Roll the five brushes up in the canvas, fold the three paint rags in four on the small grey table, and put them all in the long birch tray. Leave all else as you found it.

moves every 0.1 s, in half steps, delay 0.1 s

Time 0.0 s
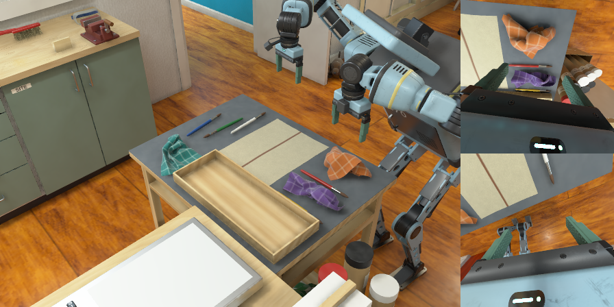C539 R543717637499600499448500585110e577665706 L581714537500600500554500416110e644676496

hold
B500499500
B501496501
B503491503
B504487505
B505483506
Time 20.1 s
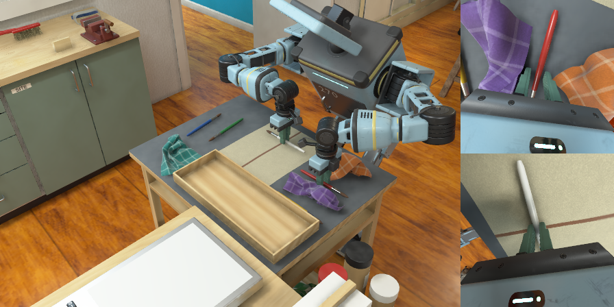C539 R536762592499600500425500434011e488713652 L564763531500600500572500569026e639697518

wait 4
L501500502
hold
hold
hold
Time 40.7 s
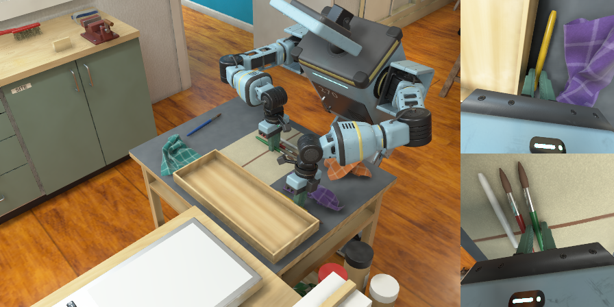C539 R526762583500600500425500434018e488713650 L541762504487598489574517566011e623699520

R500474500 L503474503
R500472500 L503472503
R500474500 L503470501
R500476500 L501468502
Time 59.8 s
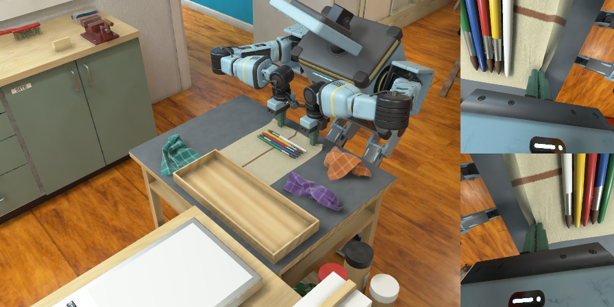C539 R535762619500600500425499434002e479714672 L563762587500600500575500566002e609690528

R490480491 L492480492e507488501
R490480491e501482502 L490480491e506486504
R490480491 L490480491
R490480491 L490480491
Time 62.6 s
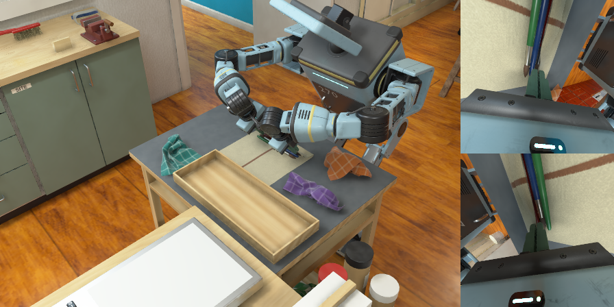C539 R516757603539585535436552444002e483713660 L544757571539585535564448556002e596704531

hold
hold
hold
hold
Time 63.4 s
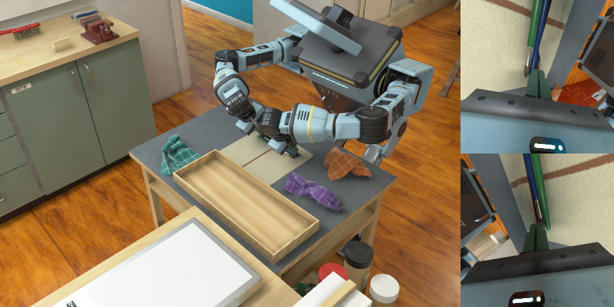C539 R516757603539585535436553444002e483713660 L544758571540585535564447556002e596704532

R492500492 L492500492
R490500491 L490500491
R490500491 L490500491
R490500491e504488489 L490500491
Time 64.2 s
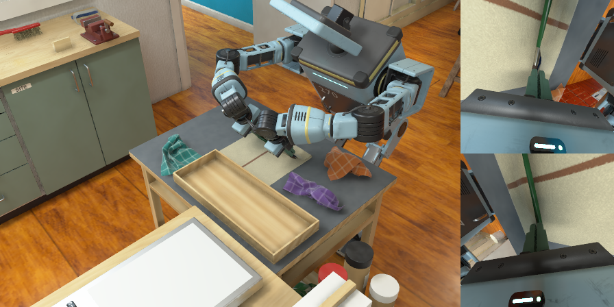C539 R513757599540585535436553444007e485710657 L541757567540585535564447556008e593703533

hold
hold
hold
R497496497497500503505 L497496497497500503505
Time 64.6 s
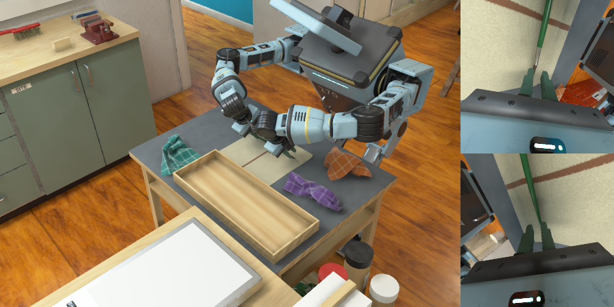C539 R513757599540585535436553444016e485710657 L541758567540585535564447556016e593704533

R492492492496500506509 L491490493496500506510
R490486491492500508500 L490486491492500508500
R489484490491500510505 L489486490491500510504
R487484490491500510500 L487484490491500510500
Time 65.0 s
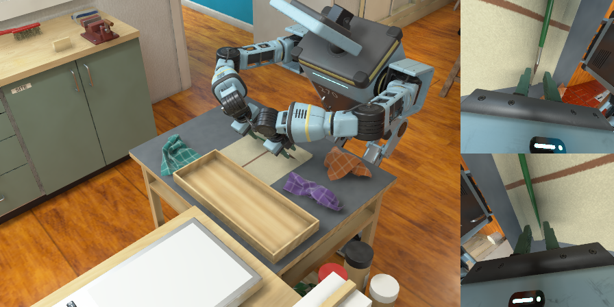C539 R511756598536587532435549442025e485708657 L539756566537587532566451557026e594702533

R492486492491500510514 L491486493491500510514
R497490497489500514500 L497490497489500514500
R503492503486500517514 L503492503486500517514
R508494508484500518500 L509494507485500520500
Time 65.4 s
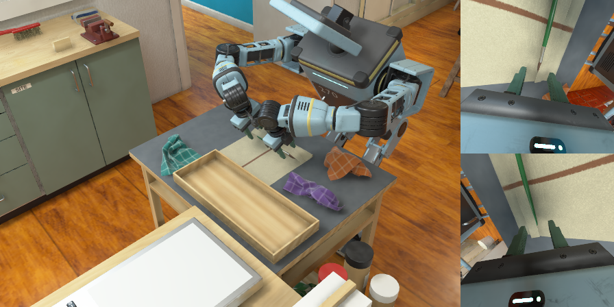C539 R510753596529592525431538439044e484705659 L537753565529592525570461561044e596698533

R510494509484500518515 L510496509485500520515
R511494510485502520500e494476527 L510496509485500520500
R513496510483500521515e495474528 L513494510482500519515
R514496511484500518500 L515494509484500518500
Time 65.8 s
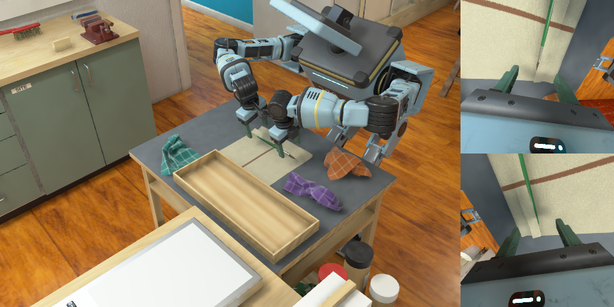C539 R511751598515598514426520435072e482701665 L539752566515598514574480564072e602694530

R511496510486500517514 L513496510486500517514e523474497
R508496508489500514500 L508496509489500514500
R507498506491500510500 L508496508491500510500
R503498503493500505500 L503500503496500506500
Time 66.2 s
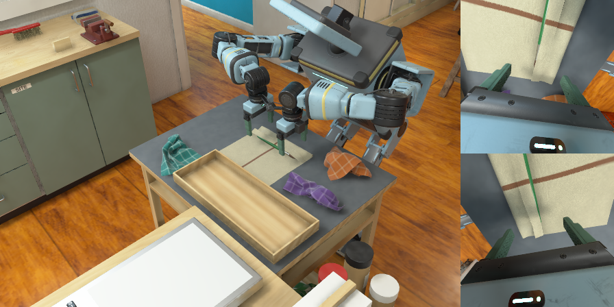C539 R514750601501600502425502434100e481697670 L542751569502600501575498566100e607688529

hold
R500500500
L500500500
R501500502500500500497 L501500502500500500497
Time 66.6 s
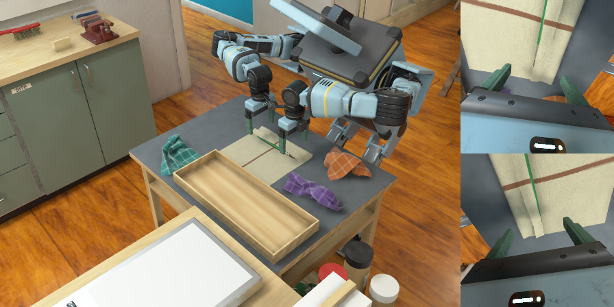C539 R514750601500600499425500434100e481697671 L542751569500600500575500566100e607688529

R506502504 L504502505
R511506506500500500495 L508506509501500502497
R517510510499500498500 L513508516503500503500
R523512512497500497497 L515510520503500503497
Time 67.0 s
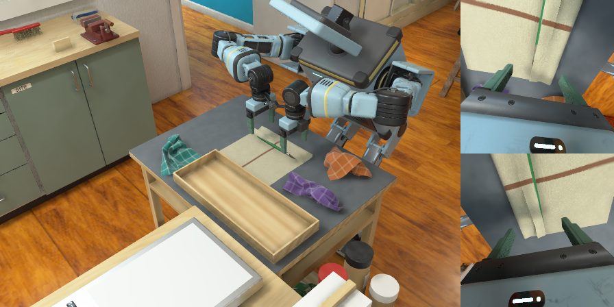C539 R516751602500600499425499434094e481697671 L543751570499600500575500566094e608688529

R525512513497500497500 L519512522503500503500
R526512515497500497497 L519514522503500503497
R525514513496500495500 L518514521503500503500
R523514512496500495497 L516514521503500503497
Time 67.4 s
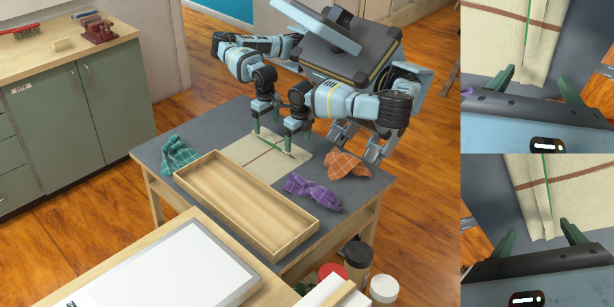C539 R521753604502600497425499434088e480699673 L547754575497600503575500566088e609689528

R518512512 L512512519
R515512509499500498500 L510512513503500501500
R509512505 L505512507
R503510501 L503512501
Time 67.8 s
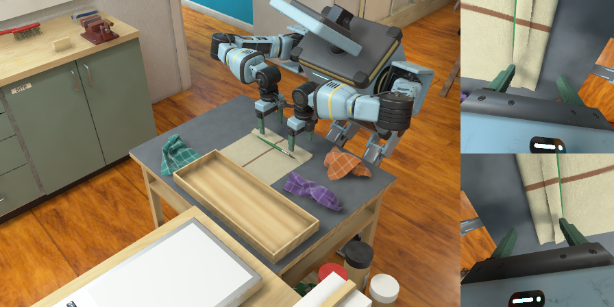C539 R525757607504600495425500434085e480701674 L550757579495600505575500566085e610691527

R500510500 L500510500
R500510500 L500508500
R500508500 L500508500
R500506500 L500506500
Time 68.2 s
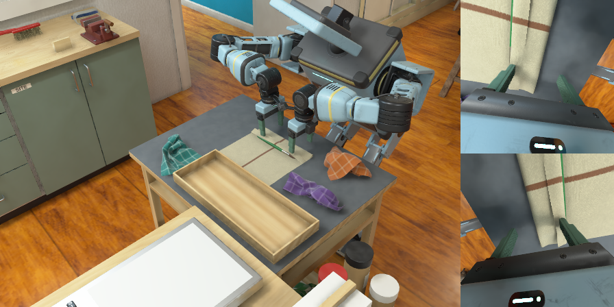C539 R525759607504600495425500434085e479702674 L550759579495600505575500566085e610692527

L500504500
hold
hold
hold
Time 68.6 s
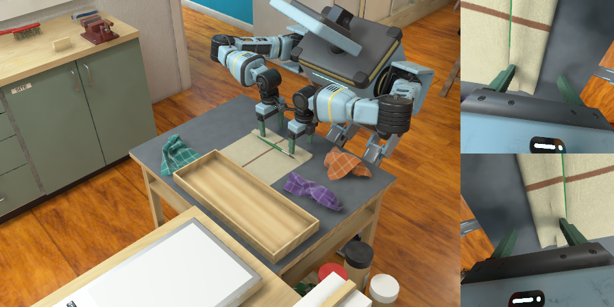C539 R525759607504600495425500434085e479702674 L550760579495600505575500566085e610692527

R500502500 L500502500
hold
R497502499 L499502498
R496502495 L497502497
R493502494e502494499 L493502494e499492503
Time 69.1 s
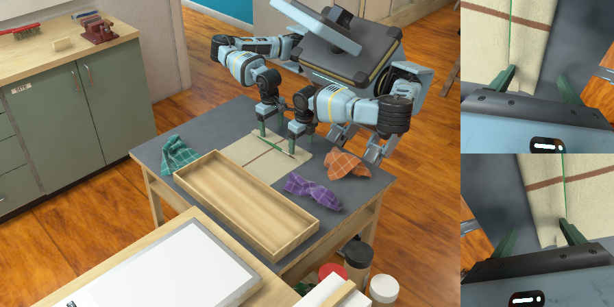C539 R525759607504600495425500434085e479703674 L550760579495600505575500566085e610692527

R493502494 L492502492e497494503
R491502493 L491502493
R490502491 L490502491
R490500491 L490502491
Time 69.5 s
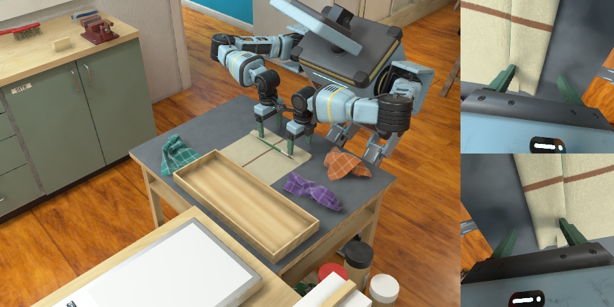C539 R524760606504600495425500434085e480702674 L548760577495600505575500566085e609691527

R489500490 L489502490
R489502490 L487502490
R489502490 L488502492
R490500491 L490502491
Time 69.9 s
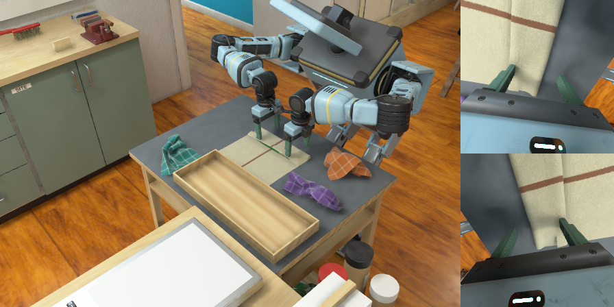C539 R521760604504600495425500434085e480702673 L546760575495600505575501566085e609692527

R490500491 L490502491
R492502491 L490502491
R492502492 L491502493
R493502494 L493502494
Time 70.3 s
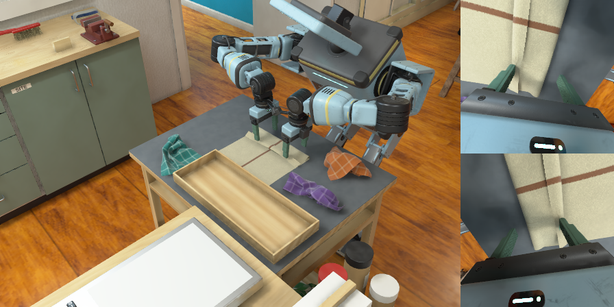C539 R519760601504600495425500434085e480703672 L544760573495600505575500566085e608693527

R494500496 L497500497
L497500499
hold
hold
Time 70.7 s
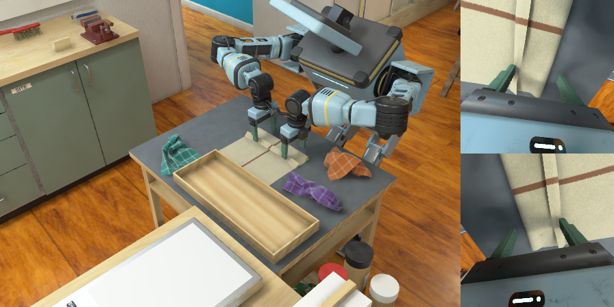C539 R518760601504600495425500434085e480703672 L543760573495600505575500566085e608693527

hold
hold
R497500497 L497498497
R493500494 L493498494
R493500494 L492500492
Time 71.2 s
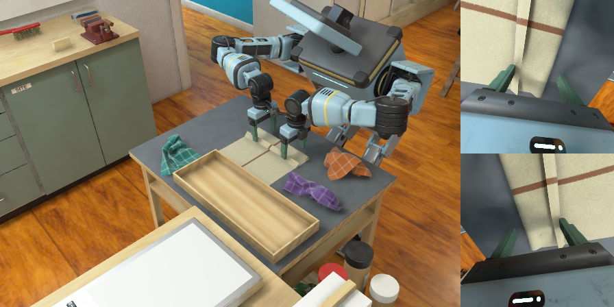C539 R517760600504600495425500434085e480703672 L542760572495600505575500566085e608693527

R493500494 L492500492
R493502494 L494502496
R496506495 L497506497
R497508499 L497508497
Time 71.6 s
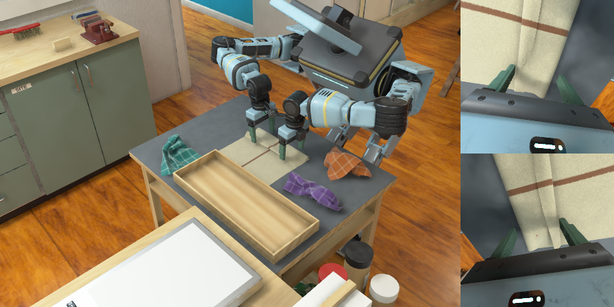C539 R516760599504600495425500434085e480703671 L541760571495600505575500566085e607694527

R497510499 L497510497500500500503
R497508499 L497510499
R499506498 L499508498
R499504498
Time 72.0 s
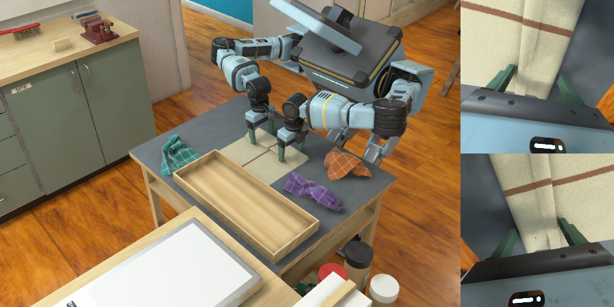C539 R516762599504600495425500434085e480704671 L540762570495600505575500566088e607695527

hold
R500500500
R500500500500500500497 L500500500500500500494
hold
R501500502 L501500502
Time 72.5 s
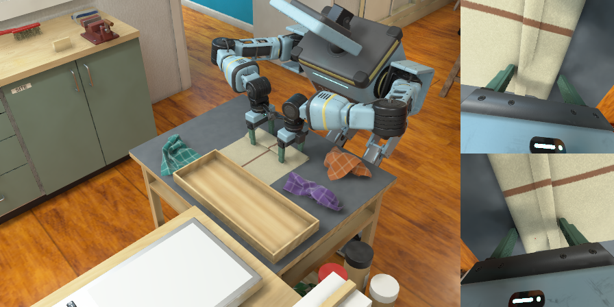C539 R516762599504600495425500434082e480705671 L540763570495600505575500566084e607695527

hold
R500500500500500500496 L501500502500500500496
R502500499
R503500501500500500495 L501500502500500500495
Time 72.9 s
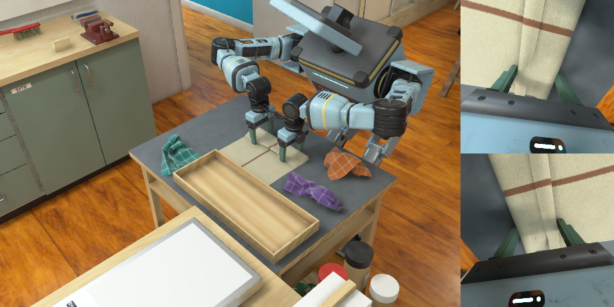C539 R516762599504600495425500434078e480705671 L540763571495600505575500566078e607695527

L503500501
R501500502
hold
hold
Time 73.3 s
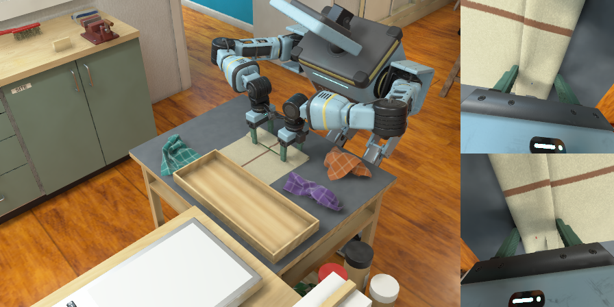C539 R516762599504600495425500434073e480705671 L541763571495600505575500566073e607695527

R500500500500500500496 L501500502500500500496
hold
R501500502
hold
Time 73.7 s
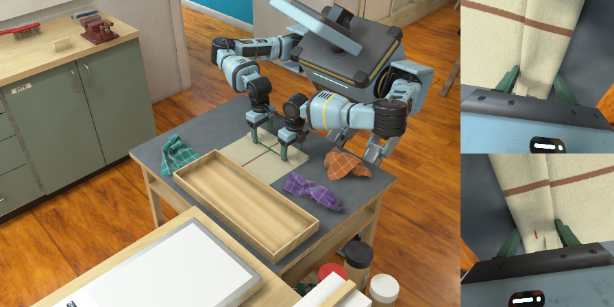C539 R516762599504600495425500434069e480705671 L541763571495600505575500566069e607695527

hold
hold
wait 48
R502500499500500500497 L500500500502500499497
R502500499501500497500 L503498501501500497500
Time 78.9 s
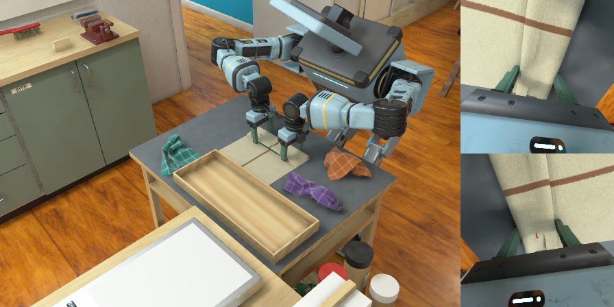C539 R516762599504600495425500434068e480705671 L541763571495600505575500566069e607695527

R503498501503500497497 L503498501503500497497
R501498502503500497500 L501498502503500497500
R501498502503500497497 L500500500503500497497
R501500502505500496500 L501498502503500497500
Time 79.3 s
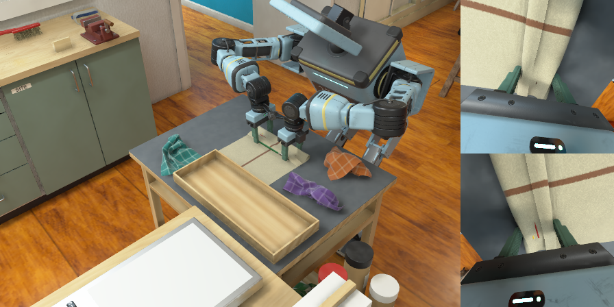C539 R517762599507600497425503434061e480705671 L541762571498600507575497566060e606696527

R501500502503500497497 L501498502503500497497
R503500501503500497500 L503500501503500497500
R503500503503500497497 L503500501503500497497
L503500501
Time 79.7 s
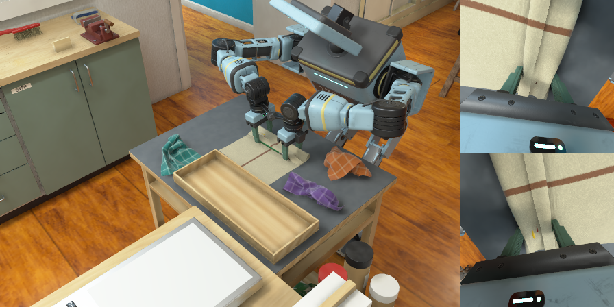C539 R517762600509600499425506434055e480705671 L542762572500600509575494566054e606696527

R501500502501500497500 L501500502501500497500
R501500502501500497497 L502500504501500497497
R503500501 L503500501502500499500
R503500501502500499497 L503500501502500499497
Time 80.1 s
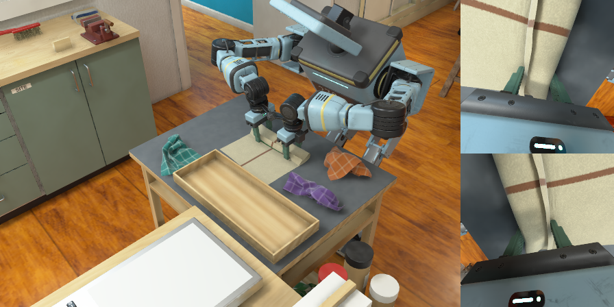C539 R517762600511599500425508434052e480706671 L542762572502599510575492565051e606696527

R503500503503500497500 L503500501503500497500
R503500503503500497497 L503500501503500497497
L501500502
R503500501502500499497 L501500502500500500497
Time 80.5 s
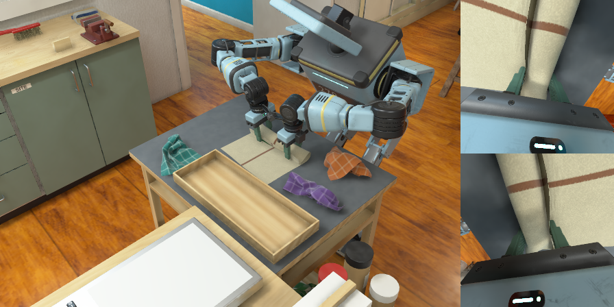C539 R518761601512599502425510434046e480706671 L542762572503599512575489565045e606697527

L503500503502500499500
R501500502501500497497 L503500501501500497497
hold
L501500502
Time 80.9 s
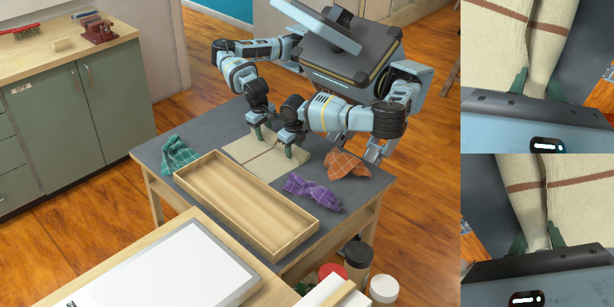C539 R518761601513599502425512434040e480706670 L543762573504599513575488565039e606697527

hold
hold
hold
R500500500502500499497 L500498500502500499500
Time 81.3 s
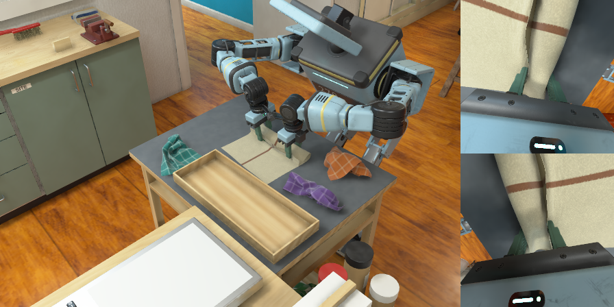C539 R518761601514599502425512434040e480706671 L543762573505599513575488565039e606697527

R500500500504500498496 L500498500504500498497
R500500500503500497500 L499500498503500497496
R500498500503500497497e501496497 L499500498503500497508
R500498500503500497500e501494497 L498498501503500497497e495494504
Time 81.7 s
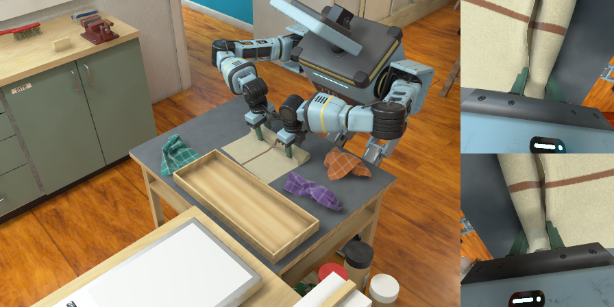C539 R518761601515599504426514435033e480706670 L543762573506599515575486565037e606697527

R502498499503500497497 L500498500504500494500e493494505
R500500500504500494500 L500498500504500494500e494502502
R500502500 L500502500503500497497
R500500500503500497500 L500500500503500497500
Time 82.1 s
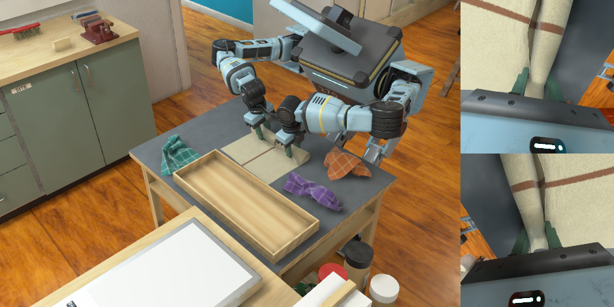C539 R518761601519598507426519435031e480706669 L543761573510598517574481565033e605697528

hold
R499502498502500499500
hold
hold
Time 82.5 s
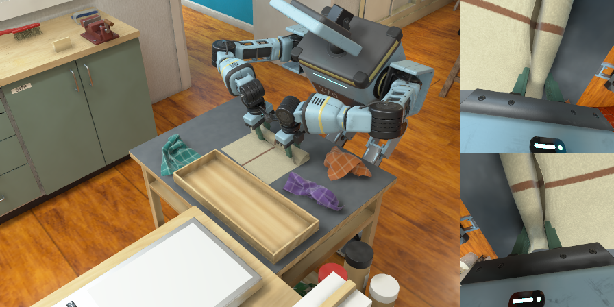C539 R518761601520598508426520435030e480706669 L543761573511598519573480565032e604698528

L500502500500500500497
L500502500500500500496
hold
hold
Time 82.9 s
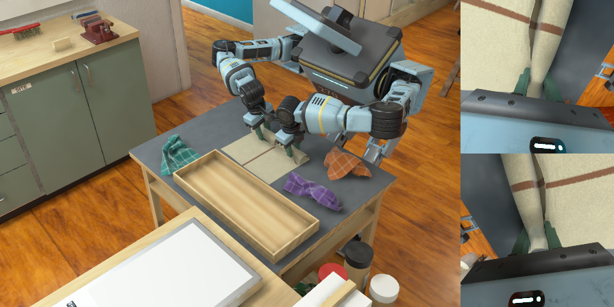C539 R518761601520598509426521435030e480706669 L543761573511598519573480565029e604697528

hold
hold
R500500500 L500500500
hold
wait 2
